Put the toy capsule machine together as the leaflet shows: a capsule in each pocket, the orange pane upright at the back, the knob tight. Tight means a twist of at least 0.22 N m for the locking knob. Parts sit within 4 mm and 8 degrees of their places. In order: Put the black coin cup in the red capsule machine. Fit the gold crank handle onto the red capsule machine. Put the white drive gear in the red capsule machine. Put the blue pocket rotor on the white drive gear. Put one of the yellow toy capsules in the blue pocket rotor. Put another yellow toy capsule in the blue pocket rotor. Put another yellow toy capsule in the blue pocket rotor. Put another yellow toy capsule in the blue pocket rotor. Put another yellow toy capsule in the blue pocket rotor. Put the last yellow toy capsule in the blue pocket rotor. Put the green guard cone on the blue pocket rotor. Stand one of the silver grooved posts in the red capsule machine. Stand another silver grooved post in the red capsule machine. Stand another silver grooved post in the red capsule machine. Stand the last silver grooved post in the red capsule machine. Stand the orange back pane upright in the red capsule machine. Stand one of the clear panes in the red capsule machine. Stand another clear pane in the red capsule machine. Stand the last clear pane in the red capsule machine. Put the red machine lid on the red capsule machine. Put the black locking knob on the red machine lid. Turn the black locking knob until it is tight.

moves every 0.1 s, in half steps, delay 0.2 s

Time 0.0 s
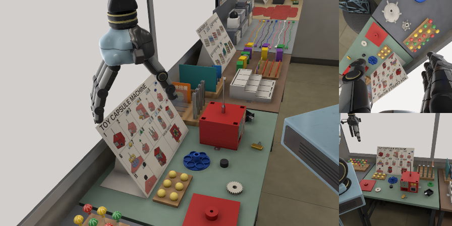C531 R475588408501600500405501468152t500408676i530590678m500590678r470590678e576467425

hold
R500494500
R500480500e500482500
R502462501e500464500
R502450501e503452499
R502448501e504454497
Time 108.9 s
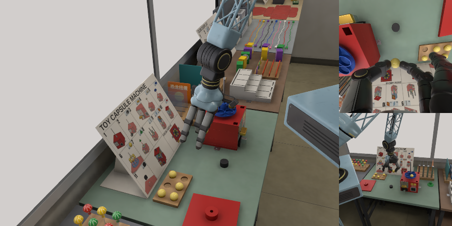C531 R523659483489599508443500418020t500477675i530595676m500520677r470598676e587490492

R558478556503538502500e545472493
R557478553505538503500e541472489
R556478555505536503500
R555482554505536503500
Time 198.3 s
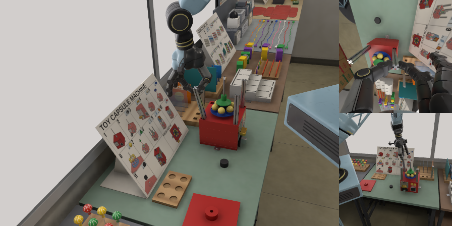C531 R516631505518598513408512538009t500482675i530595675m500514678r470596676e585483485

R497498498
R490498497
R487500495
R490502497
R500502500500500504500
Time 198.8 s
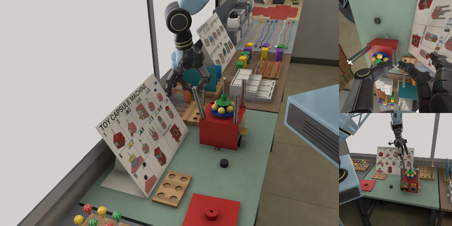C531 R515631505518598513408512538009t500482675i530595675m500514678r470596676e584483485

R513500505496500511500
R526498510494500519500
R536498513491500525500
R541500516490500526500
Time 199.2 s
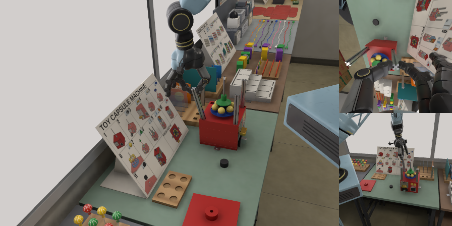C531 R515632505514598511408509538009t500482675i530595675m500514678r470596676e585483485

R541500516489500524500
R528500511493502517500
hold
R498500499499500502500
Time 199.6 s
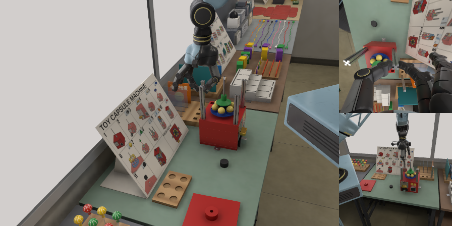C531 R523632508498600504407496537009t500482675i530595675m500514678r470596676e601480488

hold
R502500501
R502500501
hold
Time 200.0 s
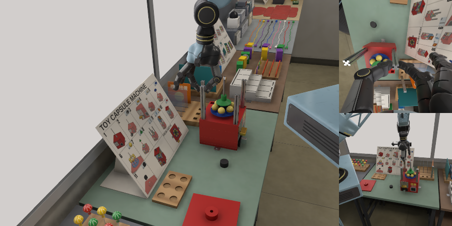C531 R523632508496600504408495538009t500482675i530595675m500514678r470596676e604480489

R500506500
R500518500
R500524500501500498500e490516513
R500520500e493514512
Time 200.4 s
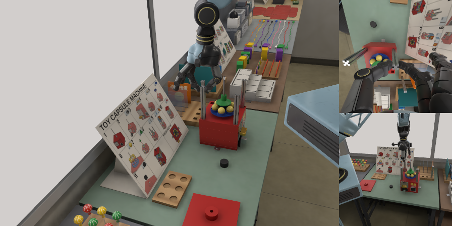C531 R523633508496600504408495538009t500482675i530595675m500514678r470596676e604480489

R500510500t500512495m500479491e497508505
R503504499t500499500m500499500e497502501
Rm500501500e498500499
R500500500
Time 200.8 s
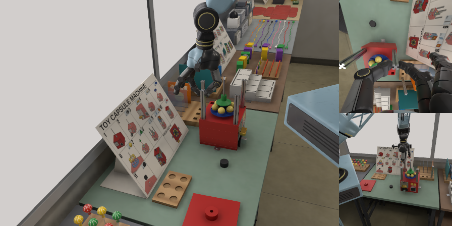C531 R523637508497600504408495538009t500482675i530595675m500515678r470596676e603483491

Rt500500499
Rt500499500i500502499m500500499r500502499
Rt500495500i500505498m500505499r500505497
Rt500491500i500517491m500509499r500517491
Rt500491501i500517490m500509500r500517490
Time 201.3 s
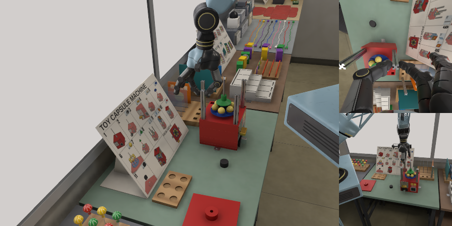C531 R523637508497600504408495538014t500480675i530595675m500517678r470596676e602483491

Rt500495501i500520487m500505501r500516489
Rt500500501i500515490m500501501r500513489
Ri500511492r500511491
Rr500508494
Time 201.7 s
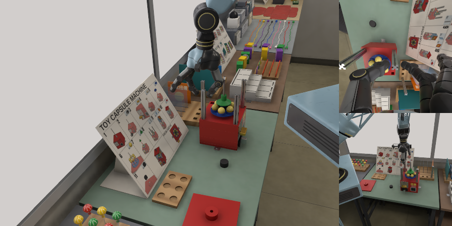C531 R523637508497600504408495538030t500472676i530613665m500525678r470613667e602483491

Ri500502498r500504497
hold
R500486500
R500458500r500501499
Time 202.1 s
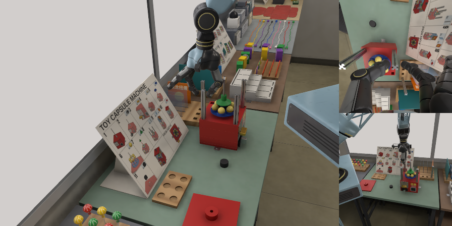C531 R523637508497600504408495538028t500473676i530624658m500525678r470624658e602483491

R504452518
R507470550498498499500
R508502583
R510522600
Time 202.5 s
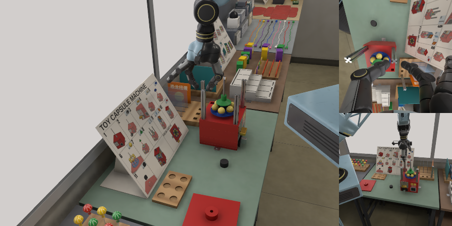C531 R524630510496600504407495538028t500473676i530624657m500525678r470624657e605480489

R511530603e523558549
R511530603499498502500e520562550
R512534605e515564547
R511536607e510562543
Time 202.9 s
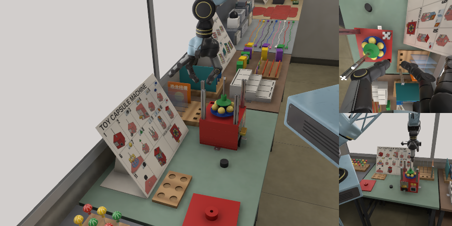C531 R525634530497600502407496537028t500473676i530624657m500525678r470625657e609488497

R511536603e507566541
R511536603502498501500e503568539
R511536603e503570536
R511536603502498501500
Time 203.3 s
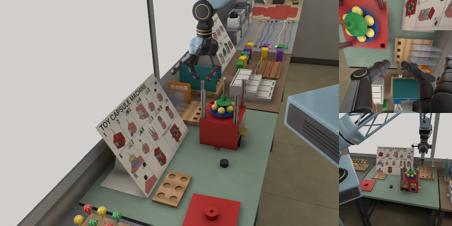C531 R527641551496600501407496536028t500473676i530624657m500525678r470625657e612502507

R509530590
R506524570
R503516543
R501506519
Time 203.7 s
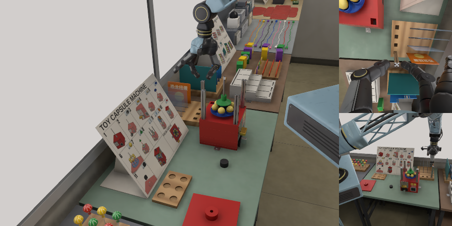C531 R529648571496600500406496535028t500473676i530624657m500525678r470625657e612517514

hold
hold
R498500499500500500500
R500500500
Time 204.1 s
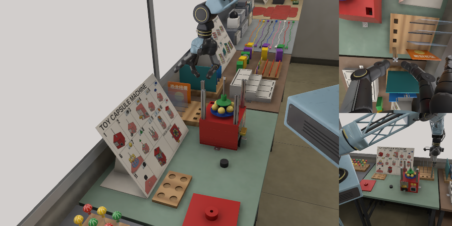C531 R529649575496600501406496535028t500473676i530624657m500525678r470625657e611521515

hold
hold
hold
R498522499
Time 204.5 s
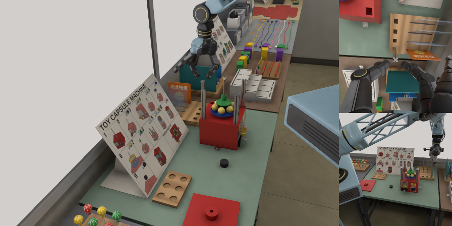C531 R529649575496600501406496535028t500473676i530624657m500525678r470625657e611521515

R498542499
R497548498500502500500
R498538499t500503500m500498500e495524509
R498522499t500506500m500494500e499518506
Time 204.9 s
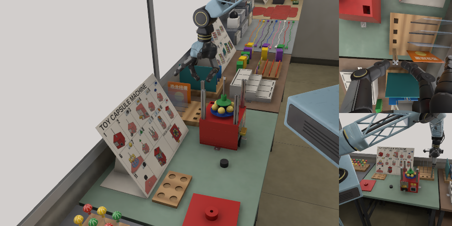C531 R529654575496600501406496535028t500473676i530624657m500525678r470625657e610523516

R502512501
Rt500506500m500494500
Rt500506500m500494500
Rt500506500m500494500
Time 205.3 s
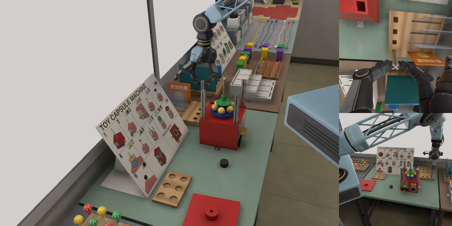C531 R529659575496600501407496536018t500478676i530624657m500520678r470625657e610527517

R500500500t500501500m500498500
Rt500509496i500497502m500485494r500497503
Rt500518491i500493506m500471485r500493506
Rt500526486i500492506m500461477
Rt500525487i500492506r500492506
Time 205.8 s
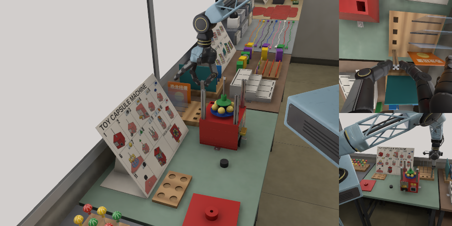C531 R528659575496600501407496536012t500481676i530624658m500517679r470625657e610527517

Rt500525488i500492506m500462478r500492506
Ri500492505r500492506
Ri500492505r500492505
Ri500492505r500492505
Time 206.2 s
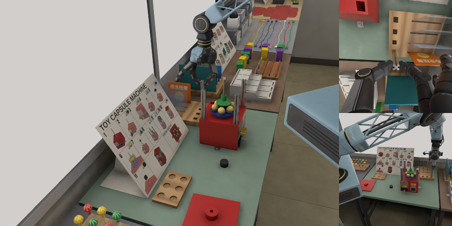C531 R528659575496600501407496536009t500484675i530614665m500516678r470615664e610527517

Ri500492504r500492505
R500496500i500493504r500492505
R500480500i500493504r500492504
R501462498
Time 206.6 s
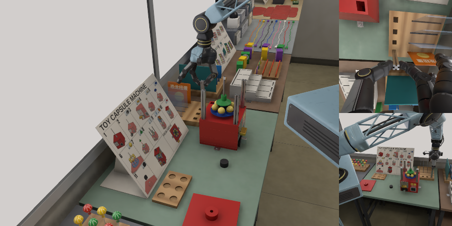C531 R528659575496600501407496536009t500484675i530605671m500516678r470606671e610527517

R500450491501500498500i500495503
R499446481501500494500i500495503r500496501
R497442457503500490500
R496438434504500489500e487424465
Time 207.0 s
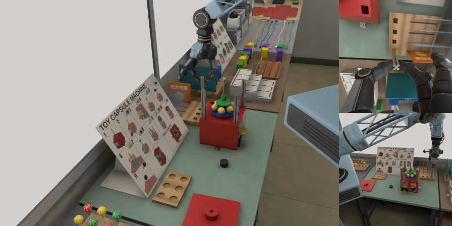C531 R529653574496600502407496536009t500484675i530598674m500516678r470598675e610522516

R496436417505500487500e486418460
R498440414505502487500
R496444413505502487500
R496446408503502486500
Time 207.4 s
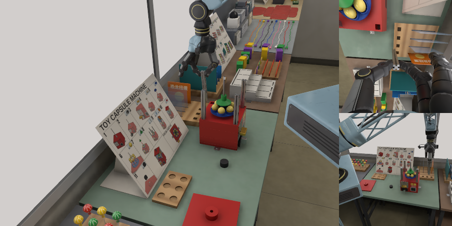C531 R528641562503600505407501536009t500484675i530595677m500516678r470594676e608508509

R498448409503502486500
R496458413503502486500e471446454
R498486435502502488500e473472471
R498510460503502490500e475496488
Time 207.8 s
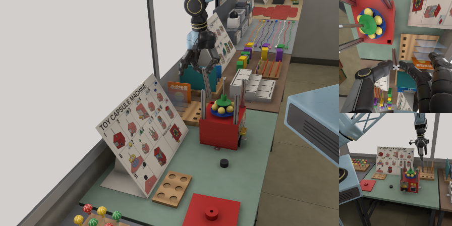C531 R528630544512599509408508537009t500484675i530594677m500516678r470594676e603491498

R500516484e482506499
R498506495499500497500e493504501
R501500498
hold
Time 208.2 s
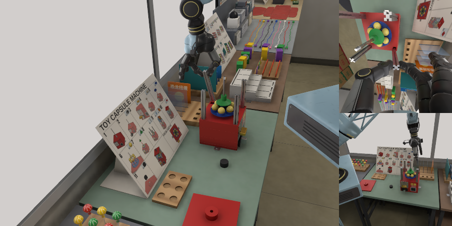C531 R528629535518598512409512539009t500484675i530594677m500516678r470594676e598488494

hold
hold
hold
R502502501502500501500
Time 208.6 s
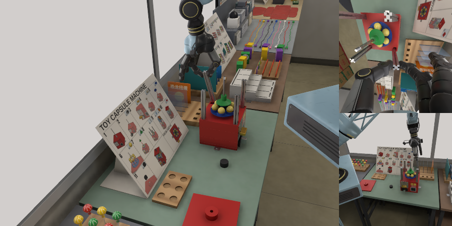C531 R528629535519598511409513538009t500484675i530594677m500516678r470594676e598488494

R503506499503500502500
R504508497505500503500
R504508497
R503510499
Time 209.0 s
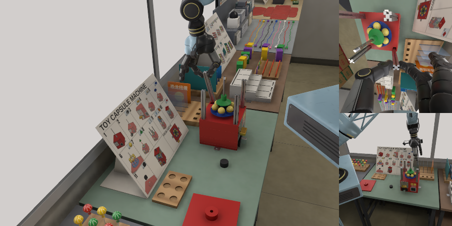C531 R528630535518598513408512539009t500484675i530594677m500516678r470594676e598488494

R500510500
R500508500
R502498501
R502498501
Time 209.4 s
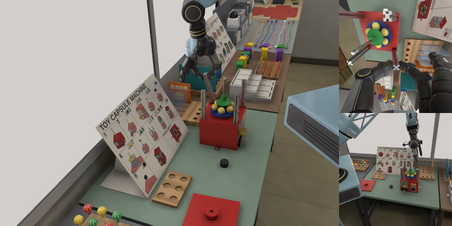C531 R529632535517598514408511539009t500484675i530594677m500516678r470594676e597488494

hold
hold
hold
hold
R497498498
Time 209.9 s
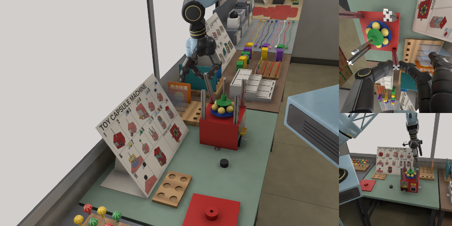C531 R529632535517598514408511539009t500484675i530594677m500516678r470594676e597488494

R490498497
R487500495
R489502496499502502500
R500502500497502505500
R513500505496500511500
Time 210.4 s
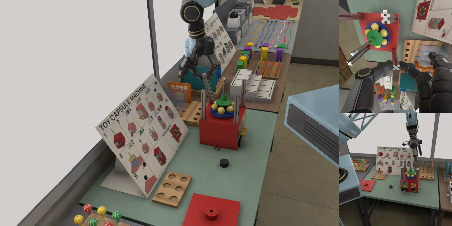C531 R527632534517598514408511539009t500484675i530594677m500516678r470594676e596488494

R526500510494500519500
R536498513491500525500
R541500516490500526500
R540502518491500525500
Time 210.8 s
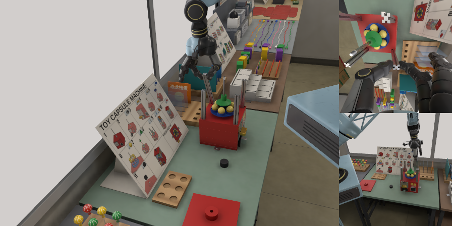C531 R529632535510599511408505539009t500484675i530594677m500516678r470594676e602488495

R526504510493500517500
R511502504
hold
hold
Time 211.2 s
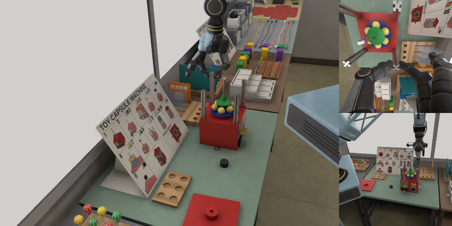C531 R536633538495600505408494539009t500484675i530594677m500516678r470594676e618488498

R502510501
R504522500
R503524499e498516512
R500518500t500518492m500469484
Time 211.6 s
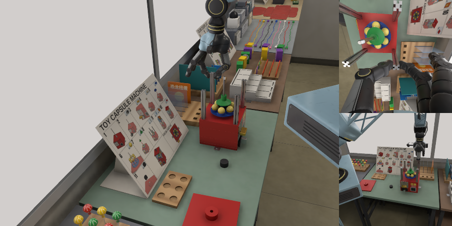C531 R536633538494600504408493539009t500484675i530594677m500516678r470594676e618488498

Rt500506498m500489496
R500502500t500499500m500500501
Rm500501500
Rt500499500
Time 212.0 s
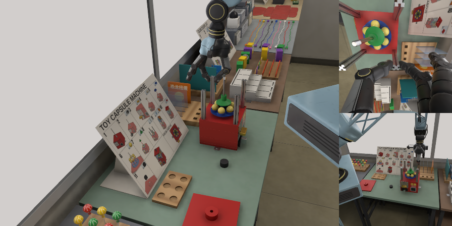C531 R536637538494600504408493539009t500483675i530594677m500516678r470594676e618491500

Rm500500499
Rt500497499i500502499m500502499r500502499
Rt500493500i500511494m500506500r500511495
Rt500490500i500517491m500508500r500520489
Rt500494500i500519489m500505500
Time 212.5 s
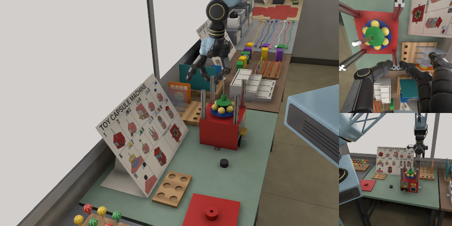C531 R536637538494600504408493539014t500481676i530594677m500519678r470595676e618491500

Rt500497500i500517488r500516490
Ri500513490r500512491
Ri500510492r500509493
Rr500505496
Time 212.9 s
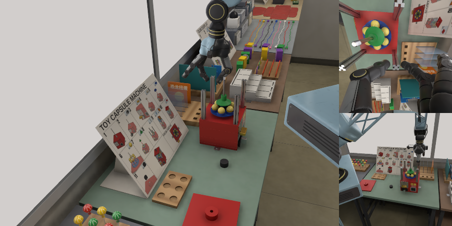C531 R536637538494600504408493539028t500473675i530614666m500525678r470615665e618491500

Ri500503497r500505496
hold
hold
R500480500
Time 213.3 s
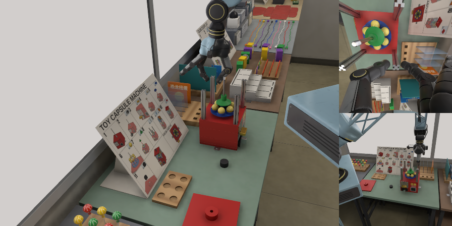C531 R536637538494600504408493539028t500473675i530624658m500525678r470623659e618491500

R500462500r500502498
R500452500
R501462498
R502478501
